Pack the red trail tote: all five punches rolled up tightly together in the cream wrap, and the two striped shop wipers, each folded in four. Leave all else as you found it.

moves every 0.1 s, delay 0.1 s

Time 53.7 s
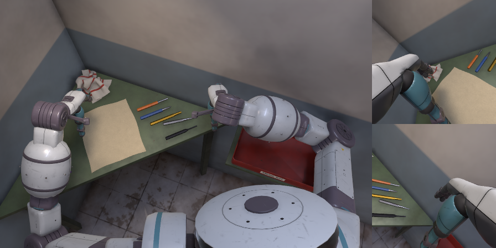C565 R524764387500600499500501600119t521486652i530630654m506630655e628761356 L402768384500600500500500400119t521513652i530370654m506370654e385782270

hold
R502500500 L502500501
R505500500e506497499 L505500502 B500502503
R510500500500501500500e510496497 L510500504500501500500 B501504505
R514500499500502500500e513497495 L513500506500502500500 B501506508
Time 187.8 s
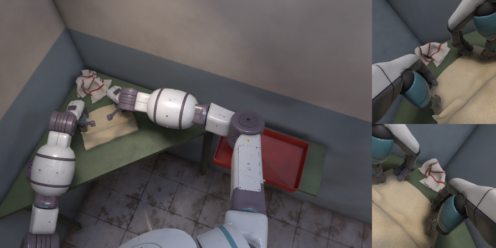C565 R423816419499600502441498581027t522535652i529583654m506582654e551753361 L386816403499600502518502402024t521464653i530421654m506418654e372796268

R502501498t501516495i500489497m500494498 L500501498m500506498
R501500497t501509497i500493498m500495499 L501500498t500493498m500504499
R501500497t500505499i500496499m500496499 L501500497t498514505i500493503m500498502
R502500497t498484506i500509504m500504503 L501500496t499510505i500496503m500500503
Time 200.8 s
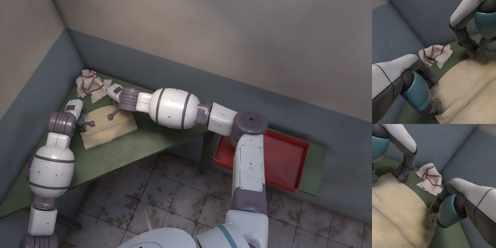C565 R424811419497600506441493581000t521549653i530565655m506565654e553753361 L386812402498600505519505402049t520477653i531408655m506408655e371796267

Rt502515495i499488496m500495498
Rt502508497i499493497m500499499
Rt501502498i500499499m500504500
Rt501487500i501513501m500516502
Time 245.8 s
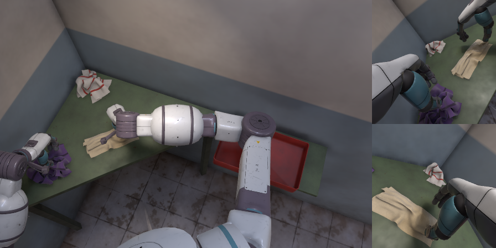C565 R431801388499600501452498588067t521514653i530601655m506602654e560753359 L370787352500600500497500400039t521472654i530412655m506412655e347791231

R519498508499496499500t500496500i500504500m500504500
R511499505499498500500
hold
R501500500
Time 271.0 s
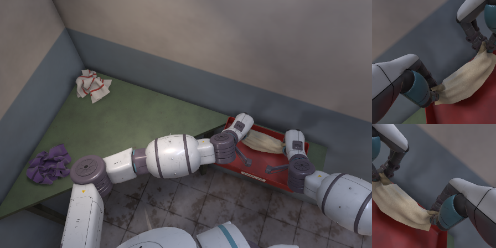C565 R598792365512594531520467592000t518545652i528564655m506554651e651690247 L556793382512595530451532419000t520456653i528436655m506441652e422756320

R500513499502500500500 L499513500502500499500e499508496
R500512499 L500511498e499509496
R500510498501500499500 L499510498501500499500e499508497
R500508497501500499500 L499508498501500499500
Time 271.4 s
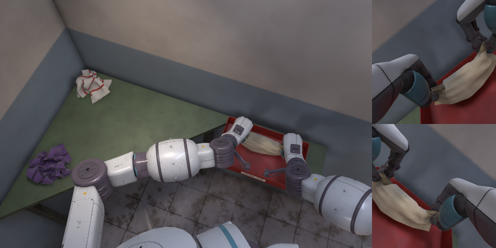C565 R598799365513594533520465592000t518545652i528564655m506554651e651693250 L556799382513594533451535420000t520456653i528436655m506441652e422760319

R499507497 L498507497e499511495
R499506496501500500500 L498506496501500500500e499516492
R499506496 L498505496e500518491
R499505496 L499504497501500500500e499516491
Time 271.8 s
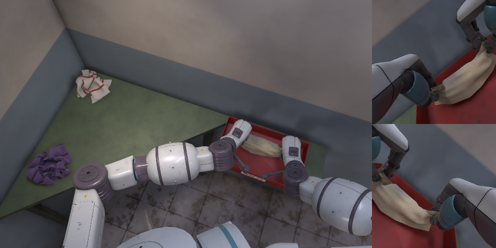C565 R598802364514593534519464591000t518545652i528564655m506554651e651695252 L556803381513593534452536420000t520456653i528436655m506441652e421765316

R498504496 L498504496501500499500
R498503495 L498503495
R498502494501500500500 L497502494
R498501493 L498501493
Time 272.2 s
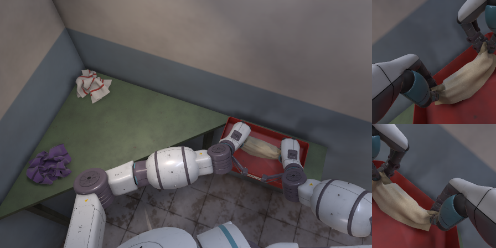C565 R597805362514593534519464591000t518545652i528564655m506554651e652696253 L555805380514593535452537420000t520456653i528436655m506441652e421770314

R498501493 L497501493
R498501494 L497501494
R497501494 L497501495
R497500494 L497500494
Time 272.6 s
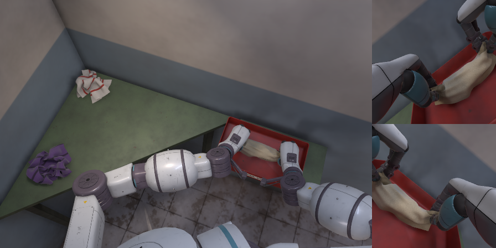C565 R597806360514593535519463591000t518545652i528564655m506554651e652696252 L554806377514593535452537420000t520456653i528436655m506441652e420772313

R497500493499500500500 L497500493
R498500493 L497500493499500501500
R497500493499500500500 L497500493
R497500493499500501500 L497499493
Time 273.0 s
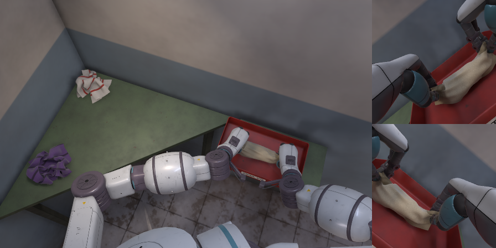C565 R595806358514593534519464591000t518545652i528564655m506554651e652696252 L553807375514593534452537420000t520456653i528436655m506441652e418772312

R497500492 L497500493499500500500
R498500492499500500500 L497499493498501500500
R498500493499500500500 L497499493
R498500495499500501500 L497499494499500501500e497497502
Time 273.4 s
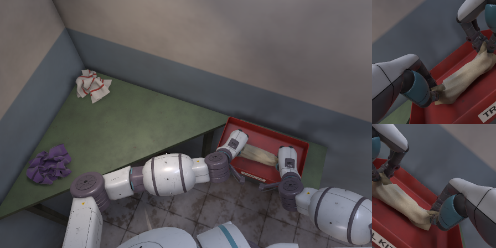C565 R594807355513593533519465592000t518545652i528564655m506554651e652695251 L552807372513594533452535420000t520456653i528436655m506441652e417773311

R498499496 L498500496e499497502
R499499497 L499499498e499498501
Le499499500
L499499499
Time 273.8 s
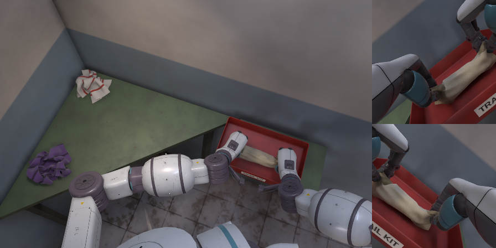C565 R594807353512594532520466592000t518545652i528564655m506554651e651695250 L551807370512594532451534420000t520456653i528436655m506441652e416772312

hold
hold
hold
R500498499499500500500 L499499499499500500500
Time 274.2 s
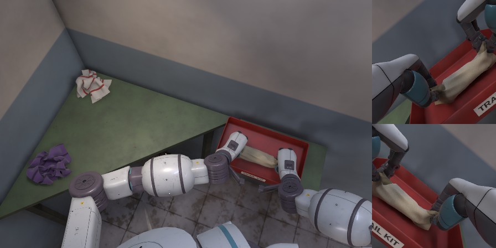C565 R594807353512594532520466592000t518545652i528564655m506554651e651695250 L551808370512594532451534419000t520456653i528436655m506441652e416772312

R500498498498500501500 L499499498498500500500
R499499497496500501500 L499498498497500501500
R499499497495500502500 L499498497495500502500
R498499497493500503500 L498498497493500503500
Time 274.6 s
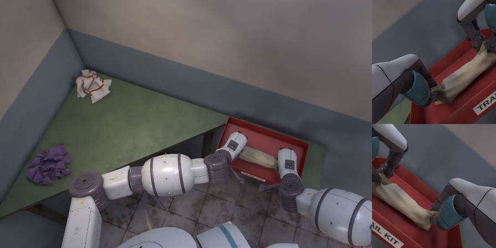C565 R593807352511595528520470593000t518545652i528564655m506554651e651693250 L551808369511595529451531418000t520456653i528436655m506441652e417771312

R499498496492501503500 L498498496492500503500
R498498495492500503500 L498498496492500503500
R498498495493500503500 L498499495492500503500
R499499495492500503500 L498498496492500503500
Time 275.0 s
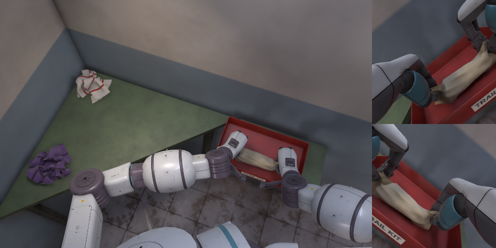C565 R593807350508598519521480596000t518545652i528564655m506554651e651690250 L550808367508598519450521416000t520456653i528436655m506441652e418769314

R499499496492500503500 L498498496492500503500e504489506
R499499496491500503500 L498499496492500504500
R499499496491500504500 L497500496491500504500
R498499495491500504500 L498499496491501504500
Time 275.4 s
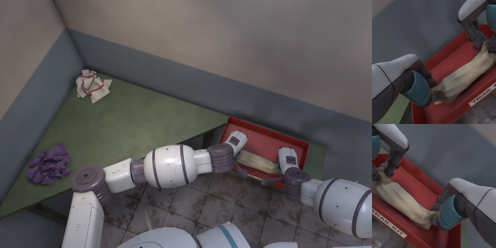C565 R592807348504600508522492597000t518545652i528564655m506554651e650685252 L549808365503600508450509414000t520456653i528436655m506441652e420766316

R499499495491500503500 L498498496491501504500m500505498
R499499496491500503500 L498499496491500504500
R499500496491500504500 L497500496491500503500
R499500496492500504500 L498500496491500503500i501522491
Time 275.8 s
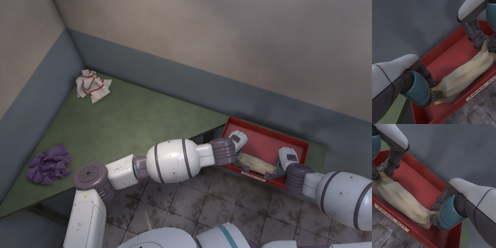C565 R591808346499600495522506597000t518545653i528564655m506554651e648680255 L548808363498600495449495414000t520457653i528436655m506441652e423764317

R499500497492500503500 L498501497492500503500t504472490m501505498
R500501498493500502500 L499501498493499503500
R501503498495501502500 L498502500495499503500
R501504499496501502500e500501504 L498503500496500502500t505471489m500506497
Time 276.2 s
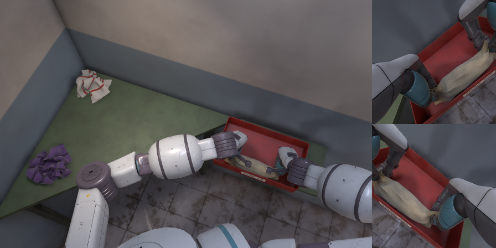C565 R590808344494598484522517596000t518545653i528565655m506554651e647677259 L547809361494599484450483415000t520457653i527436655m506442652e425763318

R501504499496501502500 L498504500496500502500
R501504500496501501500 L499505500496499502500
R501504500497501501500 L499504501497499502500t505470489
R501503500498500501500 L499503501
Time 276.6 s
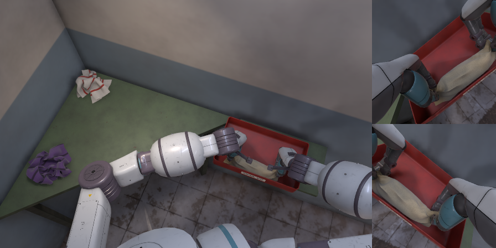C565 R591810343491597478523523595000t518545653i528564655m506554651e647677261 L547811361491597478451477416000t520457653i527436655m505442652e427763318

L499501501499500500500
R501500500499500500500
L500500500
hold
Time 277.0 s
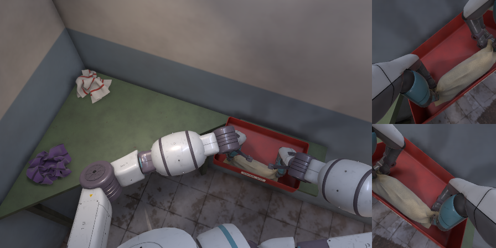C565 R591811343490597476522525594000t518545653i528564655m506554651e647677262 L546812361491597476452475416000t520457653i527436655m505442652e428763318

hold
hold
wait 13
R500501500t506524491i501480491m500499499 L499501500t505472490i502520492m501504498
Rt505512496i502494498m500508502 Lt503484495i502507497m501495500
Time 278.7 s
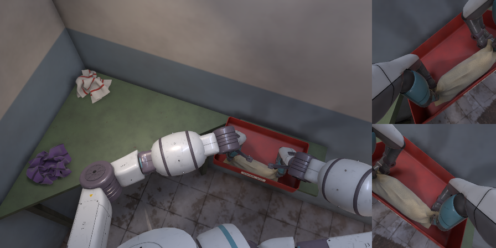C565 R591811343490597476522526594000t518545653i528564655m506554651e647677262 L547812361491597476452475416000t520457653i527436655m505442652e428763318

R500500500t504496500i502509499m499519503 Lt502501499i504491500m500484502
Rt503487501i501516499m499521503 Lt502509500i503482500m500479502
Rt503486501i500517499m500516501 Lt501512501i502483500m500485501
Ri500512500m501513501 Li501489499m500490500
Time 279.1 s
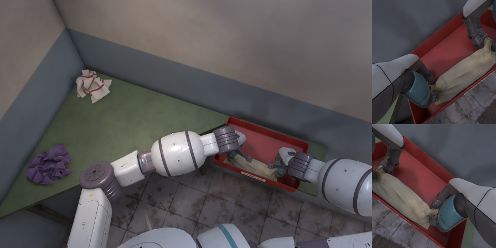C565 R591811343490597476523526594010t521541653i530573655m505571653e647677263 L546812361491597476452475416011t521459653i529427655m506427654e428763318

Rt500498500i500503500m500507501 L501500500t500503500i501497499
Ri500499500 Li500501500
hold
L500500501
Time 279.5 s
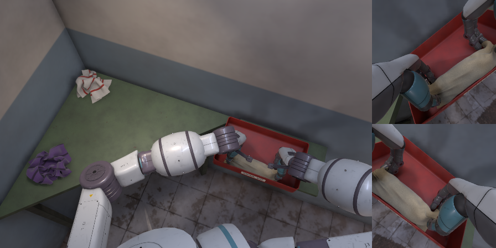C565 R591811343490597476523526594029t521533653i530583655m505582654e647677263 L546812361491597476452475416029t521466653i530417655m506417654e428763318

R501500501
hold
hold
R500500501 L500500501
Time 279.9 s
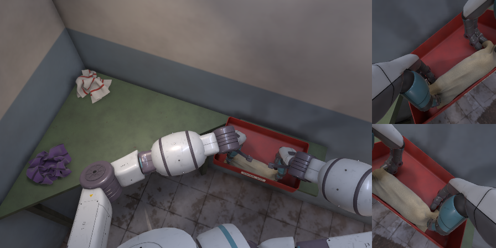C565 R591811344490597476523526594029t521534653i530583655m505582654e647677263 L546812361491597476452475416028t521466653i530418655m506417654e428763318

hold
L501500501
L501500501
R500500501
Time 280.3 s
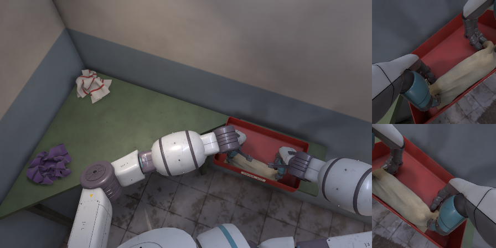C565 R591811344490597476523526594029t521534653i530583655m505582654e647677263 L547812362491597476452475416028t521466653i530418655m506417654e428763318

R500499501 L500498501
R500496501 L500494501
R500491500 L500489501e499488506
R500487500 L500484500e497477510
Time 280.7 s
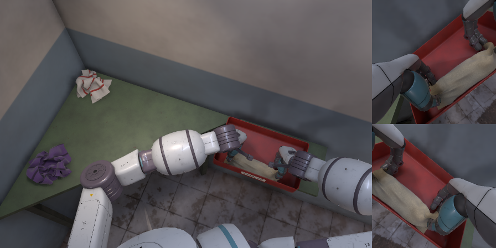C565 R591810344490597476522526594029t521534653i530583655m505582654e647677263 L547810362491597476452475416028t521466653i530418655m506417654e429762318

R501484500 L500481500e497472511
R501484501 L500479500e498478508
R500484501 L500479501
R500484501 L500479501e500486505
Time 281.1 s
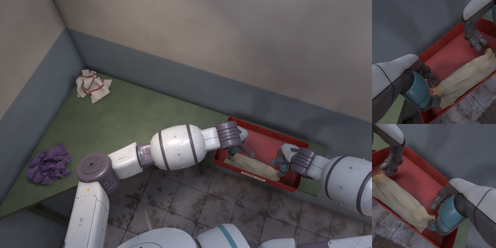C565 R592804344491597476523526594029t521534653i530583655m505582654e646673260 L547803362491597476452475416028t521466653i530418655m506417654e427753322

R500484501 L500480501e499479507
R500488500 L500485501e498477507
R500492500 L500490500e499482505
L500495500
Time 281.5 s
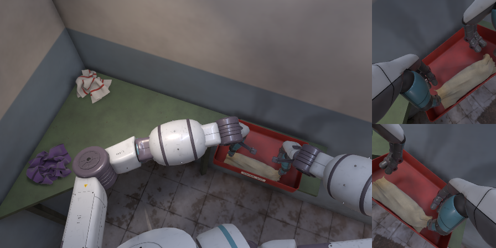C565 R591798344490597476522526594029t521534653i530583655m505582654e644669257 L547795362491597476452475416028t521466653i530418655m506417654e427745324

R500499500
hold
hold
hold
hold
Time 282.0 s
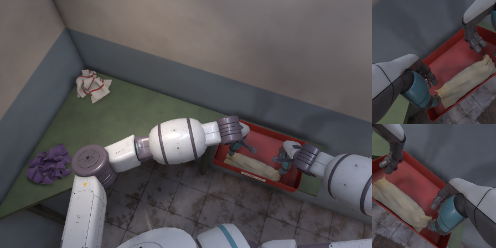C565 R591798344490597476522526594029t521534653i530583655m505582654e644668256 L547795362491597476452475416028t521466653i530418655m506417654e427743325

R500500501
hold
hold
hold
R504501501501501499500 L492494501500498498500t500501500i500499499m500499500
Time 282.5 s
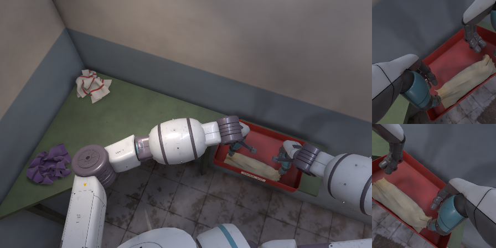C565 R592798345490597476522526594029t521534653i530583655m505582654e644668257 L547795362491597476452475416028t521466653i530418655m506417654e427743325

R508503503502503499500 L483487502501497496500t500502500i500498499e476496499
R513504505502505498500 L472480503502495493500t500504500i500496500m500496500e460482500
R517505506503505497500 L466476503503494491500t500502500i500498500m500498500e450479497
R519505507503506497500 L461477505503494491500t500504500i500496500m500496500e448480494
